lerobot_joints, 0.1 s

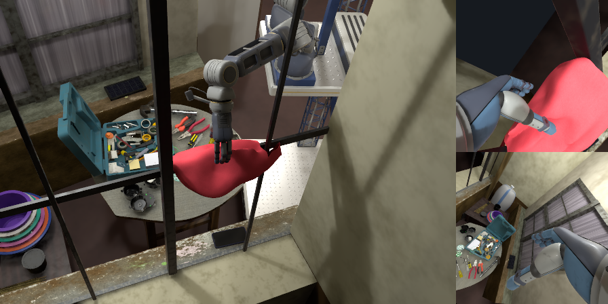R joints -41 -6 1 67 -24 90 36, 502 55 1093, 0 0 -100, 100 0 0, 81, tips 13 -10 103, 18 89 104, 3 90 105, -11 90 102. L joints 72 51 46 46 117 -72 -115, 559 734 789, 8 -3 -100, 17 -98 4, 79, tips 13 7 104, 17 -85 106, 3 -86 105, -10 -86 102. Torso joints 773. Camera 642 1551 1801, -9 -62 -78, -100 6 7
{"right_j1.pos": -40.8, "right_j2.pos": -5.9, "right_j3.pos": 1.2, "right_j4.pos": 67.0, "right_j5.pos": -23.6, "right_j6.pos": 89.7, "right_j7.pos": 35.9, "right_grip.pos": 100, "right_thumb_x.pos": 12.5, "right_thumb_y.pos": -10.3, "right_thumb_z.pos": 103.3, "right_index_x.pos": 17.8, "right_index_y.pos": 89.0, "right_index_z.pos": 104.3, "right_middle_x.pos": 3.3, "right_middle_y.pos": 89.6, "right_middle_z.pos": 105.3, "right_ring_x.pos": -10.6, "right_ring_y.pos": 89.9, "right_ring_z.pos": 102.2, "left_j1.pos": 71.9, "left_j2.pos": 51.4, "left_j3.pos": 46.4, "left_j4.pos": 46.3, "left_j5.pos": 116.5, "left_j6.pos": -72.1, "left_j7.pos": -114.9, "left_grip.pos": 98, "left_thumb_x.pos": 12.7, "left_thumb_y.pos": 6.5, "left_thumb_z.pos": 104.5, "left_index_x.pos": 17.4, "left_index_y.pos": -84.9, "left_index_z.pos": 105.6, "left_middle_x.pos": 3.2, "left_middle_y.pos": -85.6, "left_middle_z.pos": 105.3, "left_ring_x.pos": -10.2, "left_ring_y.pos": -86.1, "left_ring_z.pos": 102.1, "t1.pos": 772.8}

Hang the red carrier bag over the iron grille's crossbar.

{"right_j1.pos": -40.8, "right_j2.pos": -5.9, "right_j3.pos": 1.2, "right_j4.pos": 67.1, "right_j5.pos": -23.6, "right_j6.pos": 89.7, "right_j7.pos": 35.9, "right_grip.pos": 100, "right_thumb_x.pos": 12.5, "right_thumb_y.pos": -10.3, "right_thumb_z.pos": 103.3, "right_index_x.pos": 17.8, "right_index_y.pos": 89.0, "right_index_z.pos": 104.3, "right_middle_x.pos": 3.3, "right_middle_y.pos": 89.6, "right_middle_z.pos": 105.3, "right_ring_x.pos": -10.6, "right_ring_y.pos": 89.9, "right_ring_z.pos": 102.2, "left_j1.pos": 73.3, "left_j2.pos": 48.7, "left_j3.pos": 47.3, "left_j4.pos": 48.2, "left_j5.pos": 117.6, "left_j6.pos": -73.2, "left_j7.pos": -115.3, "left_grip.pos": 99, "left_thumb_x.pos": 12.9, "left_thumb_y.pos": 6.7, "left_thumb_z.pos": 104.7, "left_index_x.pos": 17.3, "left_index_y.pos": -85.7, "left_index_z.pos": 105.7, "left_middle_x.pos": 3.2, "left_middle_y.pos": -86.2, "left_middle_z.pos": 105.3, "left_ring_x.pos": -10.1, "left_ring_y.pos": -86.4, "left_ring_z.pos": 102.1, "t1.pos": 772.8}
